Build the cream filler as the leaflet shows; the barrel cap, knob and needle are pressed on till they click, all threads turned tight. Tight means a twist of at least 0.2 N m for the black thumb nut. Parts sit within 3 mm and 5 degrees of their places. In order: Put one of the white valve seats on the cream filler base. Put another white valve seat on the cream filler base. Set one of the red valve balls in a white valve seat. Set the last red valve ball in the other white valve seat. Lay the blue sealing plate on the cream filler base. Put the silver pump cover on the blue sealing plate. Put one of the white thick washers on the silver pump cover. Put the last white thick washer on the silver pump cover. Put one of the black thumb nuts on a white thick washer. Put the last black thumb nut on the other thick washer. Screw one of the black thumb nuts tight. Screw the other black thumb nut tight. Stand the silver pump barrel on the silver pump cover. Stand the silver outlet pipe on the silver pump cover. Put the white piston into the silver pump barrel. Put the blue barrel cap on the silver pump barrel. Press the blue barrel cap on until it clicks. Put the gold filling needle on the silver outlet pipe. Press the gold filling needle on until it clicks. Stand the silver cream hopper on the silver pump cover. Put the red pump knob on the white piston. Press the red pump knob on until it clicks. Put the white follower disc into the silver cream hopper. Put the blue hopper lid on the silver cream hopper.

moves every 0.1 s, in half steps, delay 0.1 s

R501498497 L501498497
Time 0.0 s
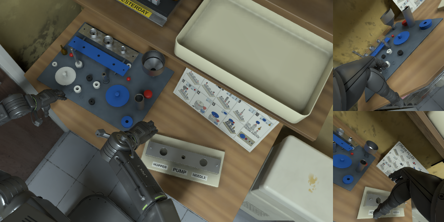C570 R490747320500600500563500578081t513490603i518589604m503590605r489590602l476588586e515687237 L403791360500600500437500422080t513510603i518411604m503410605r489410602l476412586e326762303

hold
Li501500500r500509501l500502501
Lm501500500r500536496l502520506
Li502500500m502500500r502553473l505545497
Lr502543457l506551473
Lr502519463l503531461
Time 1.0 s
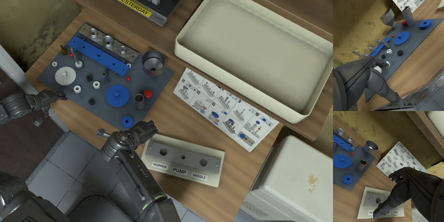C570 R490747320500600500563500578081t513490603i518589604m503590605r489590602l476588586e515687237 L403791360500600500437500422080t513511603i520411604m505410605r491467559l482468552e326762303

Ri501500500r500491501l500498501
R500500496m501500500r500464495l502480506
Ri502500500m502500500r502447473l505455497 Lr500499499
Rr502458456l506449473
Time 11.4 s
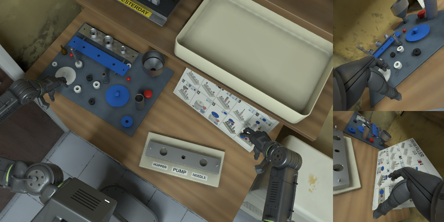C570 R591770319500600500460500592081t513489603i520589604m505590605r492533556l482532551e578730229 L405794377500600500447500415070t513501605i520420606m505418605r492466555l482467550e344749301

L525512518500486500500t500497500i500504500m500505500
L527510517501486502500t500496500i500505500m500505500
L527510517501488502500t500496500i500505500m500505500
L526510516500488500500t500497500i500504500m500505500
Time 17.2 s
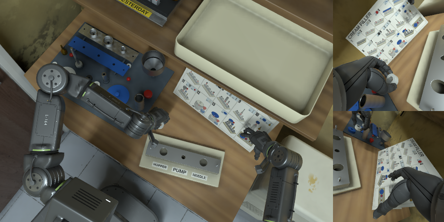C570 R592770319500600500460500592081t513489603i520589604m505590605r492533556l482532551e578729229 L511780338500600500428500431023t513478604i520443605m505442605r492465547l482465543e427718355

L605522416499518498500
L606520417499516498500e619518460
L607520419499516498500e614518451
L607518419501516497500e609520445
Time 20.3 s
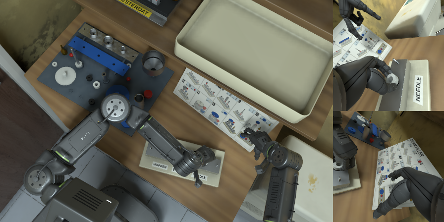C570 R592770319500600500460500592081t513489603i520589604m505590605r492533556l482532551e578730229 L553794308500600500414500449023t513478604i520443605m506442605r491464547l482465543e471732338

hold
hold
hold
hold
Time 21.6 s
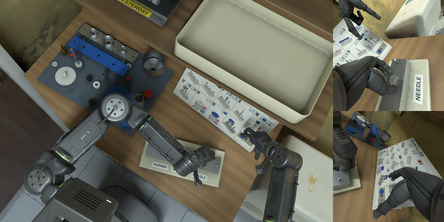C570 R592770319500600500460500592081t513489603i520589604m505590605r492533556l482532551e578730229 L552793308500600500414500449035t513484605i520436606m506436606r491464548l481465544e470732338

L416448564t500501500i499500500m500500499l500500503e414464556
L397454579t500501500i500499500m500500499r500500502l500500503e393464563
L386458585
L382462585i500499500r500500502
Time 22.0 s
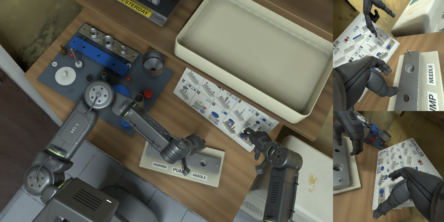C570 R592770319500600500460500592081t513489603i520589604m505590605r492533556l482532551e578730229 L539785318501600500414500449040t513487605i520435606m506435605r491465552l481466548e458727346

L381466583
L378470582r500500502l501500501e359494538
L378474582500496500500e354494527
L376480581500486500500e359500515
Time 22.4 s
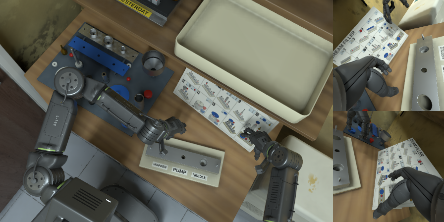C570 R592770319500600500460500592081t513489603i520589604m505590605r492533556l482532551e578729229 L518779334501600500414501448041t513488605i520434606m506434605r491466555l482466549e429724356

L377486583501476502500m500499501r500501501l500501501e363504506
L377492583499468503500e368508497
L377494585499462503500m500499500
L378498587501460502500
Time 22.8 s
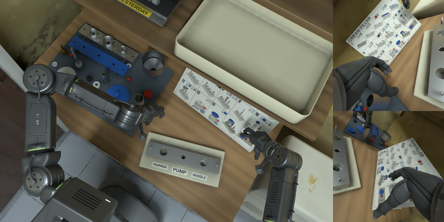C570 R592770319500600500460500592081t513489603i520589604m505590605r492533556l482532551e578730229 L498777348501600499423500436041t513488605i520434606m506433606r491466556l482467550e407725356

L379502588501460502500i500499500
L380506590501460502500
L380508590501460502500
L380512590501460502500e407530461
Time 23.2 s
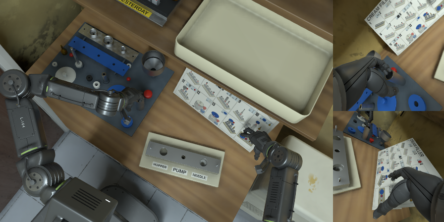C570 R592770319500600500460500592081t513489603i520589604m505590605r492533556l482532551e578730229 L478777363501600500440500420042t513488605i520433606m506433605r491466556l482467550e387730352

L382514589501460502500t500501500
L382518589501460502500
L382522589501460502500
L383528587501460502500
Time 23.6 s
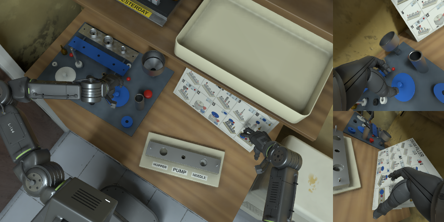C570 R592770319500600500460500592081t513489603i520589604m505590605r492533556l482532551e578730229 L459780378501600500459500409042t513488605i520433606m506433605r491466556l482467550e373736344

L385540581501460502500
L399562569501462502500
L415584554501468502500
L445588533501478502500
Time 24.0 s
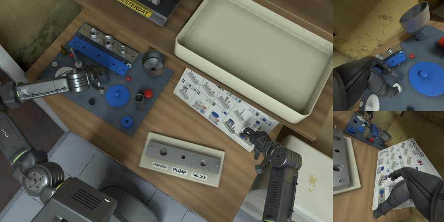C570 R591770319500600500460500592081t513489603i520589604m505590605r492533556l482532551e578730229 L442789390501600500479500402043t513488605i520433606m506433605r491466556l482467550e366741339

L470580516
L488550504
hold
L498508496
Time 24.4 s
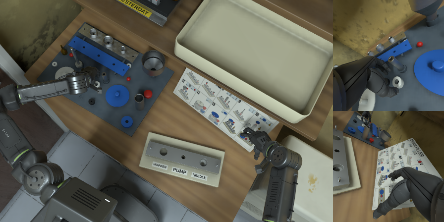C570 R592770319500600500460500592081t513489603i520589604m505590605r492533556l482532551e578730229 L438800392500600500485500401043t513488605i520433606m506433605r491466556l482467550e366743338

hold
hold
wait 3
L503498496
hold
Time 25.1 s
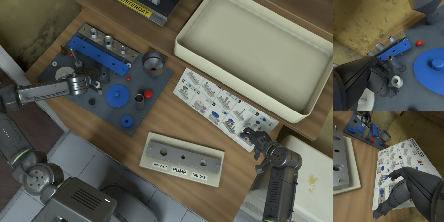C570 R592770319500600500460500592081t513489603i520589604m505590605r492533556l482532551e578730229 L438800392500600500485500401043t513488605i520433606m506433605r491466556l482467550e366743338

hold
hold
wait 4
L500510500
L500522500t500499500
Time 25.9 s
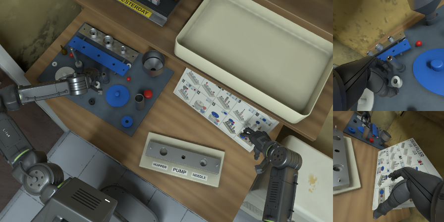C570 R592770319500600500460500592081t513489603i520589604m505590605r492533556l482532551e578730229 L439800392500600500484500401043t513488605i520433606m506433605r491466556l482467550e366743339

L500530500t500494499i500503499m500503499r500500499l501500499
L499530498t500498500i500502500m500502500r501500500l501500500
L499522498t500493500i500507500m500507500
Lt500490500i500511500m500511500
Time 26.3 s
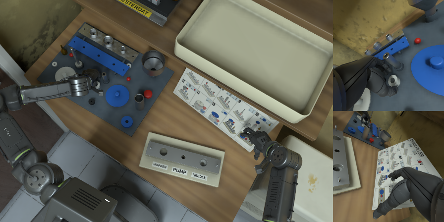C570 R592770319500600500460500592081t513489603i520589604m505590605r492533556l482532551e578730229 L439805392500600500484500401037t513485604i520435605m506435605r492466555l482467550e367744339

Lt500495499i500502500m500502500
Lt499500500i500501500m500501500r499500500
Lt500495499i500503499m499503499l500500499
Lt501488497i499508498m499507498r500500498l500500498
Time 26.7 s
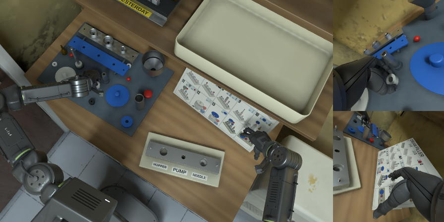C570 R592770319500600500460500592081t513489603i520589604m505590605r492533556l482532551e578730229 L439806392500600500485500401027t513480604i520441605m506440605r492467555l483467550e367744340

Lt502481495i499510498m499509497
Lr500500497l501500498
L501484497t501483495l501500498
L501456497500502500500r500500498
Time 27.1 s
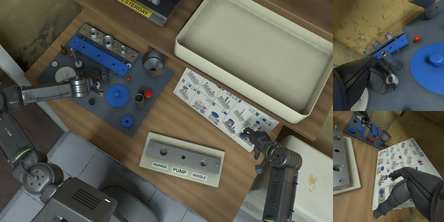C570 R592770319500600500460500592081t513489603i520589604m505590605r492533556l482532551e578730229 L439806392500600500484500401023t513478604i520443605m505442605r492467553l483467548e367744340

L504420495499506498500r500500498l500500498
L514390493500514500500
L536380483500524500500r500500498l500500498
L566388470500530500500e525466518
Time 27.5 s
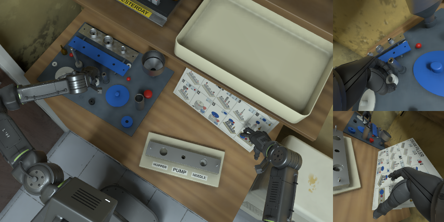C570 R591770319500600500460500592081t513489603i520589604m505590605r492533556l482532551e578730229 L440793392500600500480500402023t512478604i520443605m505442605r492467551l483467546e366742338

L592412456500534500500r500499498l500499498
L610438442500534500500
L618460431500532500500
L620474423500528500500
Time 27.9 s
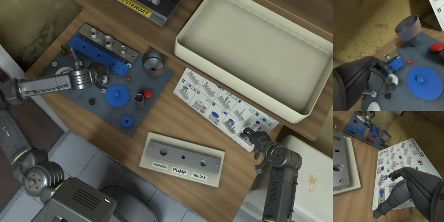C570 R592770319500600500460500592081t513489603i520589604m505590605r492533556l482532551e578730229 L455779385500600500462500408023t512478604i520443605m505442605r492466549l482466544e374735345

L617486413499522498500i498509497r499499499l500499499e590458546
L613492406e599452543
L607494398e608432534
L599498391e618414522
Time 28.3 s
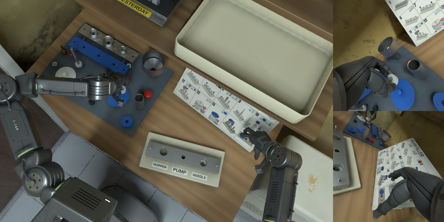C570 R592770319500600500460500592081t513489603i520589604m505590605r492533556l482532551e578730229 L475776371500600500452500412023t512478604i519443605m504442605r491465548l482465543e389728352

L591498384m501508498r500499499e625400506
L583502382e632392489
L578504378e641400476
L575510377e648408463
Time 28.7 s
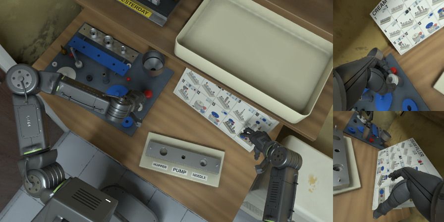C570 R592770319500600500460500592081t513489603i520589604m505590605r492533556l482532551e578730229 L491776352500600500451500413023t512478604i519443605m506442605r491464547l482465543e411710352

L573516376500500500500e651430457
L573522378e653442442
L573532380e653462438
L572546388e649484435
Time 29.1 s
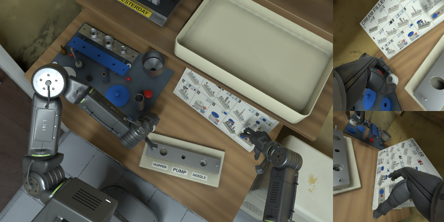C570 R592770319500600500460500592081t513489603i520589604m505590605r492533556l482532551e578729229 L502779334500600500452500412023t512478604i519443605m506442605r491464547l482465543e430701346

L558556408e627508449
L535564443e592526469
L515552472
L503532492
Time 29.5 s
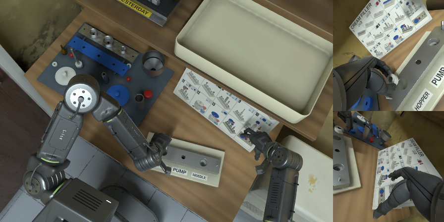C570 R592770318500600500460500592081t513489603i520589604m505590605r492533556l482532551e578729229 L513789318500600500452500413023t512478604i519443605m506442605r491464547l482465543e454701336

hold
hold
hold
hold
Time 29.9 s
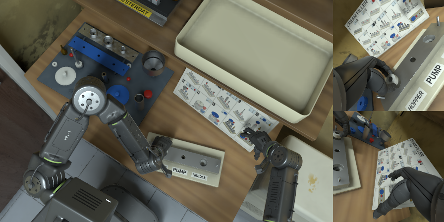C570 R592770319500600500460500592081t513489603i520589604m505590605r492533556l482532551e578729229 L513791317500600500451500413023t512478604i519443605m506442605r491464547l482465543e456702336

L497500499
hold
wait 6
L496498500
L494498501
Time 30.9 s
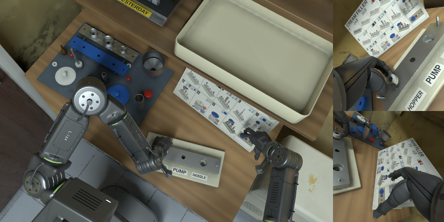C570 R592770319500600500460500592081t513489603i520589604m505590605r492533556l482532551e578729229 L514792317500600500451500413023t512478604i519443605m506442605r491464547l482465543e456702336

hold
L496500500
hold
hold
L497506499
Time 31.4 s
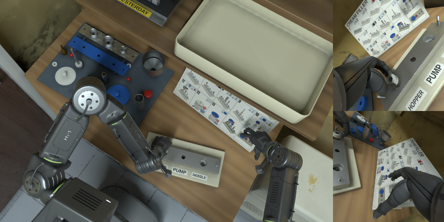C570 R592770319500600500460500592081t513489603i520589604m505590605r492533556l482532551e578729229 L513792317500600500451500413023t512478604i519443605m506442605r491464547l482465543e455703336

L496510500
L496514500
L496514500
L497512499t501484495i499509498m499509496
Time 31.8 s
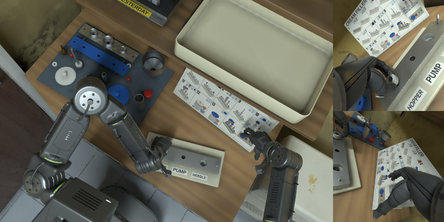C570 R592770319500600500460500592081t513489603i520589604m505590605r492533556l482532551e578729229 L513793317500600500451500413023t512478604i519443605m506442605r491464547l482465543e456704337

L497510499
L497508499
hold
hold
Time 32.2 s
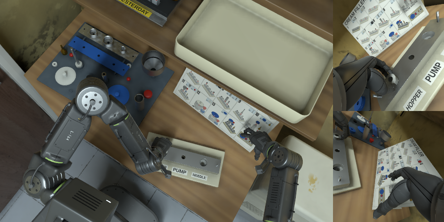C570 R592770319500600500460500592081t513489603i520589604m505590605r492533556l482532551e578729229 L513795317500600500451500413023t512478604i520443605m505443604r491464547l482465543e457705337

hold
L494500501t500487497i499506499m500506499
Lt500496499i500502499m500502499
L496498500t500501500i500499500m500499500
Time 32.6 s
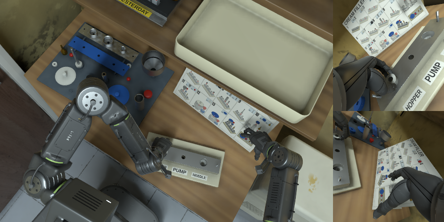C570 R592770319500600500460500592081t513489603i520589604m505590605r492533556l482532551e578729229 L513795317500600500451500413023t513478604i520443605m505443604r491464547l482465543e457705337

L496498500t500501500i500499500
L496496500t500502500i500498500m500498500
L496492500t500502500i500498500m500498500
L493474508500502500500t500506500i500494500m500494500r500501501l500500501
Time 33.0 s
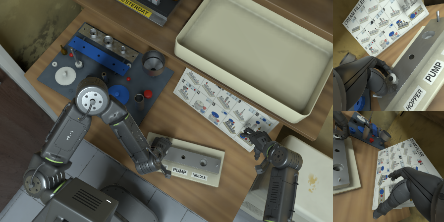C570 R592770319500600500460500592081t513489603i520589604m505590605r492533556l482532551e578729229 L513795318500600500451500413028t513481604i520440605m505441604r491464547l482465543e456704337

L488454520501506502500t500503500i500497500m500497500r500502502l500502502
L473446552504514503500t500504500i500497500m500497501r500501505l500501504e423466520
L456448584505522504500t500502500l500501503e391470530
L439454607507528505500r500500503e367478539
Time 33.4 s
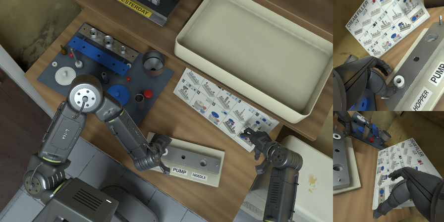C570 R592770319500600500460500592081t513489603i520589604m505590605r492533556l482532551e578730229 L511788323499600501447500415036t513485604i520436605m505436605r492466551l482467546e446700340

L431460613507532505500t500500501r500500502l500500502e351502547
L425464614508532507500l500499502e339536555
L422468613508532507500t500499500i500501500r500500503l501500503e332570555
L419470613508530507500m500501500r500500502l501500501e333586543
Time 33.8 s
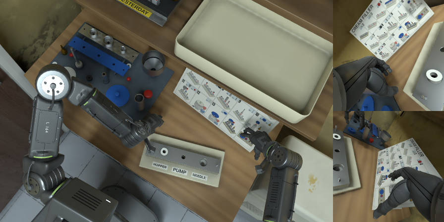C570 R592770319500600500460500592081t513489603i520589604m505590605r492533556l482532551e578730229 L500781342496600505433501426037t513486605i520436605m505436605r492466553l481466548e419703348

L416474612508530507500t500498500r500500502l501501501e343586524
L414476611508530507500t500499500e359584507
L414476611508532507500i500501500e374574492
L414478611508532507500m500501500e391566483
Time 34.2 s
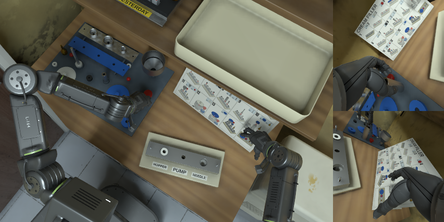C570 R592770319500600500460500592081t513489603i520589604m505590605r492533556l482532551e578730229 L486777361494599510421501439035t513484605i520436605m505437605r492466555l482467550e394717351

L414480611508532507500t500499500e408550476
L413482609509530509500e425552478
L413484609509532509500e440548480
L410488608509532509500i500501500m500501500
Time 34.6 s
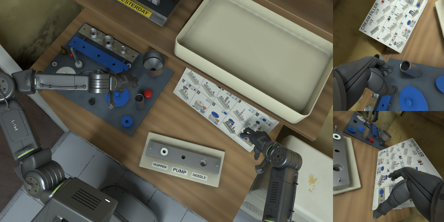C570 R592770319500600500460500592081t513489603i520589604m505590605r492533556l482532551e578729229 L472774379492599515411500454034t513484605i520437605m505437605r492466556l482467550e380727347

L410492608508532507500m501500500
L409494607508532507500t500499500i500501500m500501500
L408496605508532507500
L406500604510532506500t500494499i500503500m500503500r500500499
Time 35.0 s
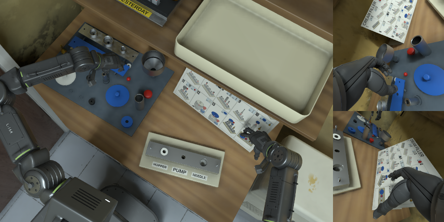C570 R592770319500600500460500592081t513489603i520589604m505590605r492533556l482532551e578730229 L457773398492598520404498471032t513483605i520438605m505438605r492466556l482467550e375732345

L404506600510530506500t500499500i500501500m501500500r500501500
L400512598508524507500m500501500r500501500e515502510
L398518594507518505500t500501500r500500501e517502511
L394528585e518506513
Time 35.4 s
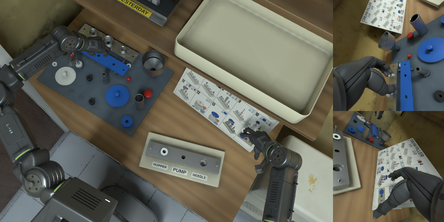C570 R591770319500600500460500592081t513489603i520589604m505590605r492533556l482532551e578730229 L441774415493597525401496487029t513481605i520440605m505439605r492467555l482467550e376733346

L391538576t500499500i500501500r500499500e518510513
L388552557
L386564537
L393578511
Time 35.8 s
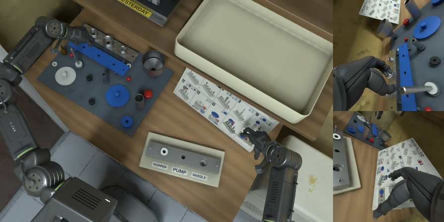C570 R591770319500600500460500592081t513489603i520589604m505590605r492533556l482532551e578730229 L425780427493596526401496490028t513481604i520440605m505440605r492466556l482467550e377735347

L403584492t500501500
L433580488
L460568496
L485544501
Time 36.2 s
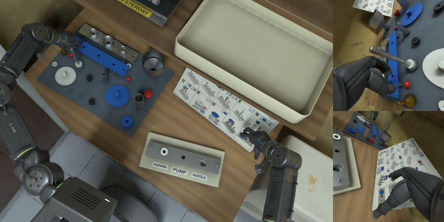C570 R591770319500600500460500592081t513489603i520589604m505590605r492533556l482532551e578730229 L409793428493596527401495490028t513481604i520440605m505440605r492466556l482467550e373740345

L496522502
hold
hold
hold
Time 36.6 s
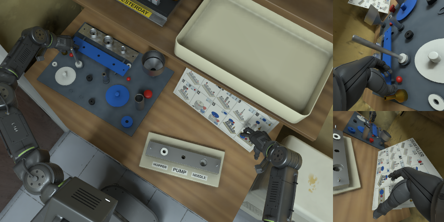C570 R592770319500600500460500592081t513489603i520589604m505590605r492533556l482532551e578730229 L407799429492596527401495489028t513481604i520440605m505440605r492466556l482467550e374742345

hold
hold
L504496495
hold
L503496494
